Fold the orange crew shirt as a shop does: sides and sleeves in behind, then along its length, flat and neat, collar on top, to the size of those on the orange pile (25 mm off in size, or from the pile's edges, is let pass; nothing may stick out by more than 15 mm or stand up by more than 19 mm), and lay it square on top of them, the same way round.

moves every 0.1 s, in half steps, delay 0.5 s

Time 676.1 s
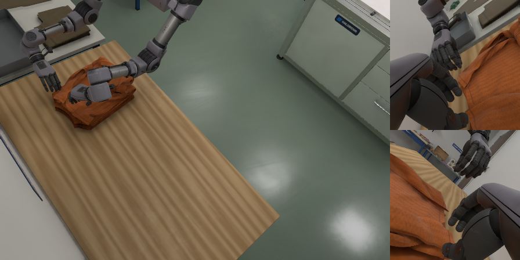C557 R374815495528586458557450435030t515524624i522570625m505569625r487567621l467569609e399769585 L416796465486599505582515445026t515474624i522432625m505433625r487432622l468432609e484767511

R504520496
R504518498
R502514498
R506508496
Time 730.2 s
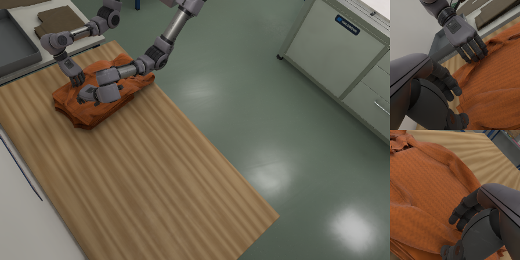C557 R394818513496600502585504448034t515522624i523571625m505571625r487571622l467572609e428769579 L425796466486599506582515445029t515475624i522431625m505431625r487431622l467431609e493763512

R498500502t500503500i500496500m500495500r501494500l501495500
R498500502t500503500i500495500m500495500r501494500l501494500
R498500502t500504500i500495500m500495500r501494500l501494500
R498500502t500504500i500495500m500495500r501494499l501494500
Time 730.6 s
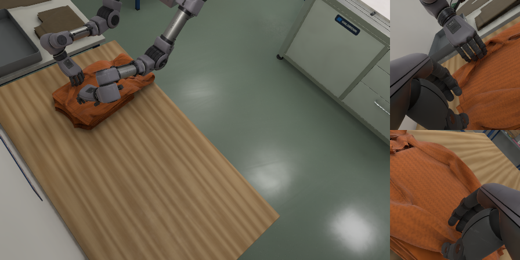C557 R394818513496600502585504448025t515527624i522568625m505566625r488565622l468567610e427769580 L425796466486599506582515445029t515475624i522431625m505431625r487431622l467431609e493763512

R496500502t500504500i500495500m500495500r501494499l501494500
R496500502t500504500i500495500m500495500r501494500l501494500
Rt500504500i500495500m500495500l501494500
Rt500505500i499495500m500495500r500495500l501494500
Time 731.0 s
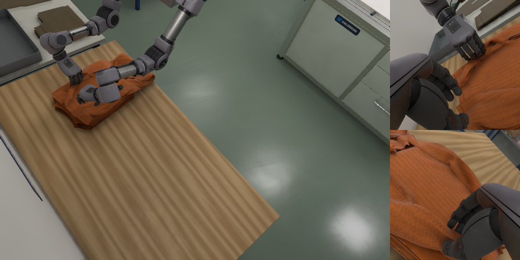C557 R393818514496600502585504448016t515530624i522562625m505560625r488558622l469560610e427769580 L425796466486599506582515445029t515475624i522431625m505431625r487431622l467431609e493763512

Rt500505500i499494500m500495500
Rt500506500i499494500m500494500
Rt500506499i499492498
Rt500508499
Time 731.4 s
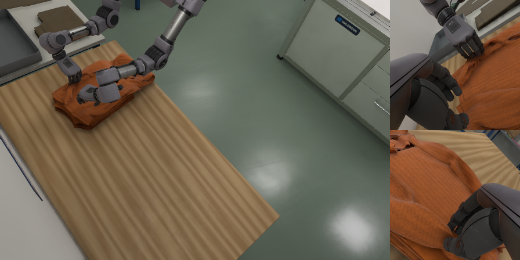C557 R393818514496600502585504448006t515535624i521557626m505554625r489551622l471553610e426769580 L425796465486599506582515445029t515475624i522431625m505431625r487431622l467431609e493763512

Rt501511497i499493498m500496498
Rt502522492i499488495m500493496l500499500
Rt504532486i499483492m500490494
Rt504533485i498481492
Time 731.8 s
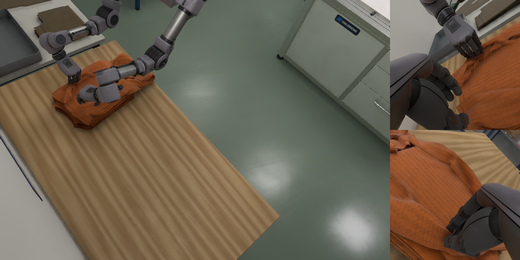C557 R393818514496600502585504448000t515536626i521552626m505550627r489547622l472549610e426769580 L425796465486599506582515445029t515475624i522431625m505431625r487431622l467431609e493763512

hold
hold
hold
Rt504533485
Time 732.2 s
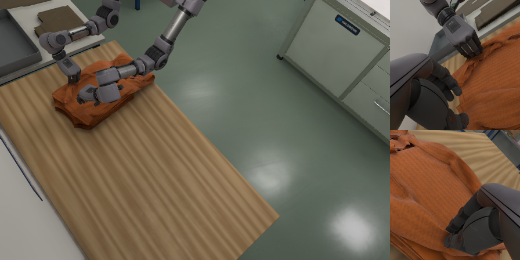C557 R393818514496600502585504448000t515537625i521552626m505550627r489547622l472548610e426769580 L425796465486599506582515445029t515475624i522431625m505431625r487431622l467431609e493763512

hold
R498496502
R496490504498502496500
R494484506496504494500
R492480506496504492500
R492480506496506492500
R492480506494506492500
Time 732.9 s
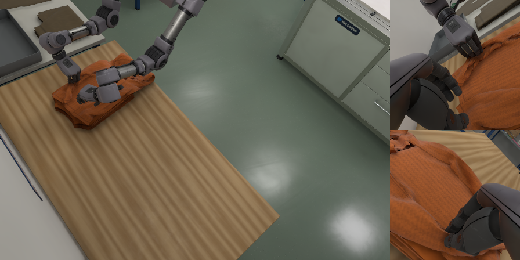C557 R393817514496600502585504448000t515537625i521551626m505550626r489547622l472548610e426769580 L425796465486599506582515445029t515475624i522431625m505431625r487431622l467431609e493763512

R492482506496506492500
R492484506496504494500
R496490502498502496500
hold
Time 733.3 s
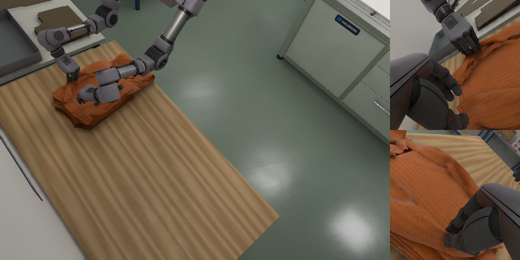C557 R392814515501600500584499446000t515537625i521551626m505550626r489547622l472548610e424770583 L425796466486599507582515445029t515475624i522431625m505431625r487431622l467431609e493763512

hold
hold
hold
R490498510496504494500
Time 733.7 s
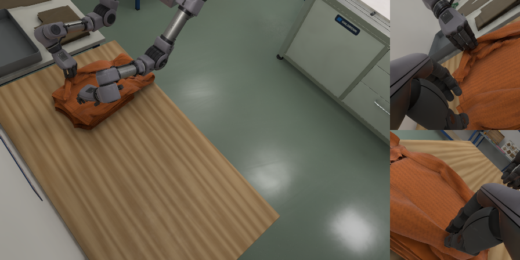C557 R390810516505600496582494443000t515537625i521551626m505550626r489547622l472548610e422771585 L425796466486599506582515445029t515475624i522431625m505431625r487431622l467431609e493763512

R482494518492508490500
R478494524490510488500
R480492522490510488500
R480494520490510486500
R480494520490508488500
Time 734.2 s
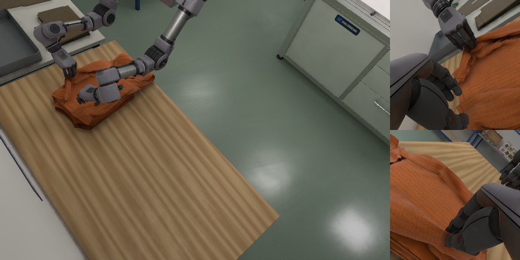C557 R390810516506600496581492442000t515537625i521551626m505550626r489547622l472548610e420771587 L425796465486599506582515445029t515475624i522431625m505431625r487431622l467431609e493763512

R482498520490508488500
R486502520490508488500
R486504522488510488500
R484504524488510488500
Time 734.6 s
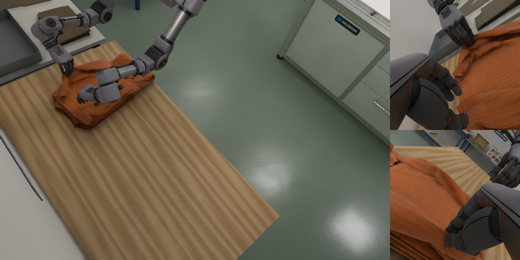C557 R386808520513598489577483438000t515537625i521551626m505550626r489547622l472548610e416773594 L425796466486599506582515445029t515475624i522431625m505431625r487431622l467431609e493763512

R482506526488510488500
R482506526486510486500
R486506524486510488500
R488504520490508490500
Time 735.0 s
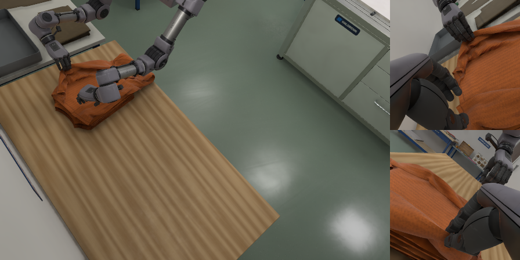C557 R383808525522595479570470435000t515537625i521551626m505550626r489547622l472548610e409775606 L425796465486599506582515445029t515475624i522431625m505431625r487431622l467431609e493763512

R494502510
R496500502498502498500
hold
hold
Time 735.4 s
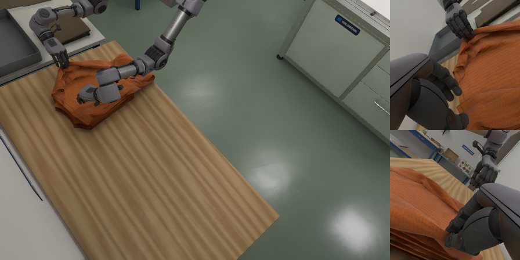C557 R379809530529590468561457434000t515537625i521551626m505550626r489547622l472548610e405775617 L425796465486599506582515445029t515475624i522431625m505431625r487431622l467431609e493763512

hold
hold
R496508506500502500500
R488514512498502498500
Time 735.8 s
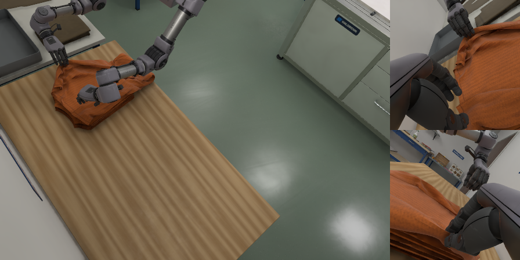C557 R378809532531588464558453433000t515537625i521551626m505550626r489547622l472548610e404775619 L425796465486599506582515445029t515475624i522431625m505431625r487431622l467431609e493763512

R484518514498502498500
R484516514498504498500
R486516514498504498500
R486516514498504498500
R488518508498500498500
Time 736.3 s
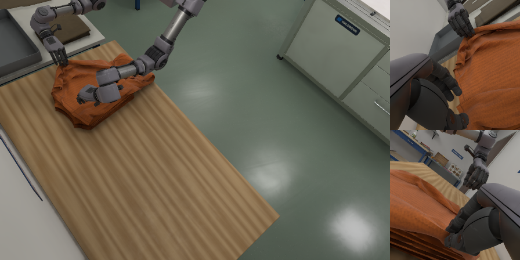C557 R377811533531588464557452433000t515537625i521551626m505550626r489547622l472548610e404774620 L425796465486599506582515445029t515475624i522431625m505431625r487431622l467431609e493763512

R490522504500498496500
R492524502500496494500
R492528504502496494500
R492528504502498494500
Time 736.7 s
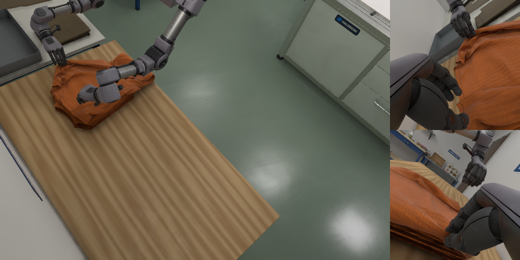C557 R374814536532587461554450432000t515537625i521551626m505550626r489547622l472548610e402774622 L425796466486599506582515445029t515475624i522431625m505431625r487431622l467431609e493763512

R492522502502498494500
R496512502
hold
hold
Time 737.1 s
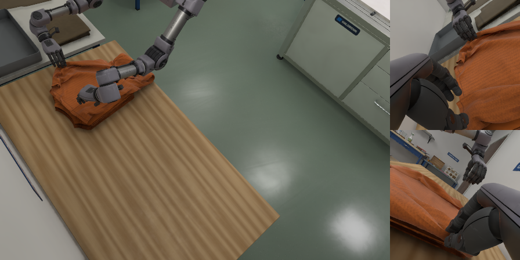C557 R372820537536585462554448434000t515537625i521551626m505550626r489547622l472548610e399772619 L425796465486599506582515445029t515475624i522431625m505431625r487431622l467431609e493763512

hold
hold
hold
hold
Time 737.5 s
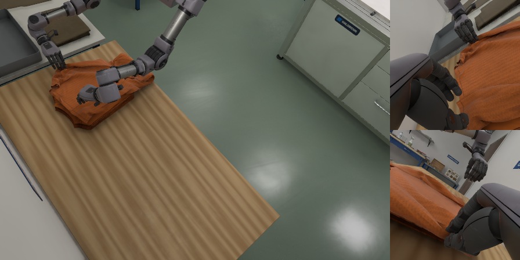C557 R372823537539584463553447434000t515537625i521551626m505550626r489547622l472548610e398770616 L425796465486599506582515445029t515475624i522431625m505431625r487431622l467431609e493763512

R502488494502498504500
R506478486506498508500
R508472482508498510500
R508474484508498510500
R508474484506498510500
R510474484508498510500
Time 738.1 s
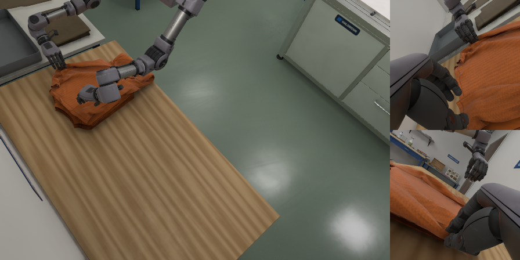C557 R372822537538585463553447434000t515537625i521551626m505550626r489547622l472548610e398771616 L425796466486599506582515445029t515475624i522431625m505431625r487431622l467431609e493763512

R514478478510496512500
R518480472512494514500
R522480470512494516500
R520480470514494518500
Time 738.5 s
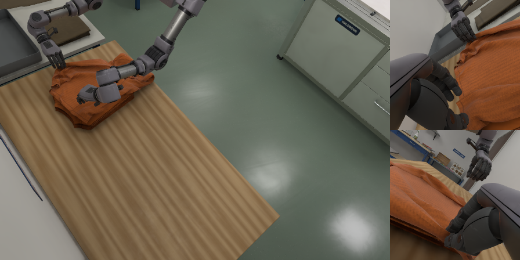C557 R373817534532589469558455432000t515537625i521551626m505550626r489547622l472548610e401772615 L425796465486599506582515445029t515475624i522431625m505431625r487431622l467431609e493763512

R520482472514494518500
R520482472514492516500
R518488474512494514500
R516496478508494512500
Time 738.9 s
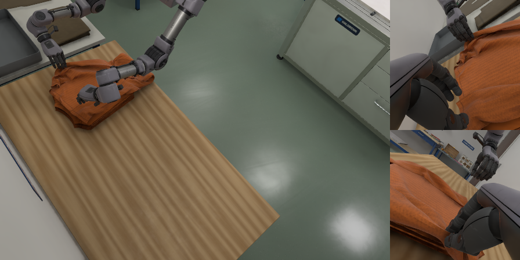C557 R376812529524594477564467431000t515537625i521551626m505550626r489547622l472548610e406774608 L425796465486599506582515445029t515475624i522431625m505431625r487431622l467431609e493763512

R520500480508494510500
R522500474510494512500
R522500472512494512500
R522500472512494512500
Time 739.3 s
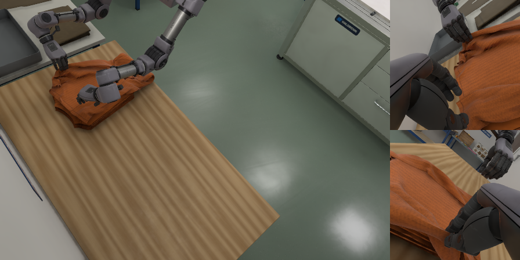C557 R380809524513598488571482432000t515537625i521551626m505549626r489547622l472548610e412773597 L425796466486599506582515445029t515475624i522431625m505431625r487431622l467431609e493763512

R520500476510494512500
R516500482506494510500
R508500490504496504500
R502500496
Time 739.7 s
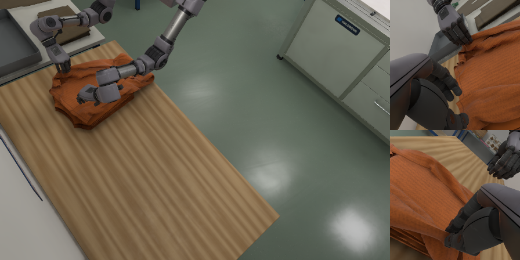C557 R384809519505600495575493434000t515537625i521551626m505549626r489547622l472548610e419772588 L425796466486599506582515445029t515475624i522431625m505431625r487431622l467431609e493763512

hold
hold
hold
hold
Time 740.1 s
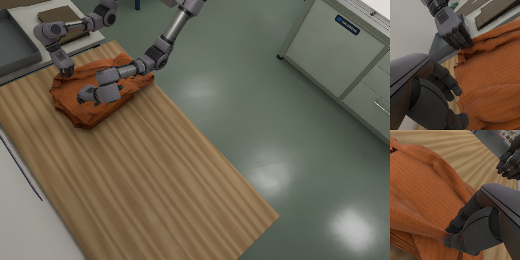C557 R388809514498600501578502437000t515537625i521551626m505549626r489547622l472548610e423769582 L425796465486599506582515445029t515475624i522431625m505431625r487431622l467431609e493763512

Lt504498501i500496501
Lt528485498i502477500m500486504r500495501l500499500
Lt547466485i505451491m500459503r498476502l498489499
Lt546448468i506441480m500431487r495447493l495474495
Lt520441457i505453477m500435476r494435478l491458484
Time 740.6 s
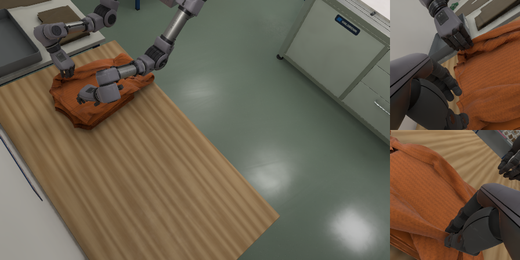C557 R388809514498600502578503437000t515537625i521551626m505549626r489547622l472548610e423769582 L425796466486599506582515445029t515475624i522431625m505431625r487431622l467431609e493763512

Lt495453464i503473480m500458476r495454479l492463482
Lm500483486l494475482
Lt491490493i501495494m500494493r499492492
Lt495496498i500496496m500497497l499495494
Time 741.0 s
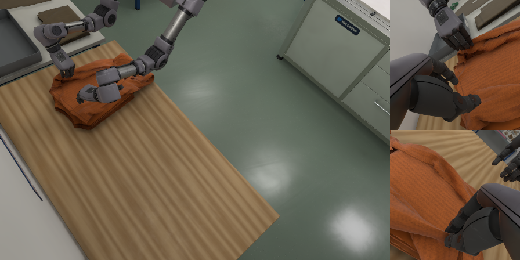C557 R388809514498600502578503437000t515537625i521551626m505549626r489547622l472548610e423769582 L425796466486599506582515445042t563445611i527385619m505390628r485406624l465419609e493763512

L502510504502498504500t496497499r500496495l499497497
L508528514504494510500t497498499i500497496
L514542520506490512500i500497496r500499499
L514546522508490514500t501500500i500499498
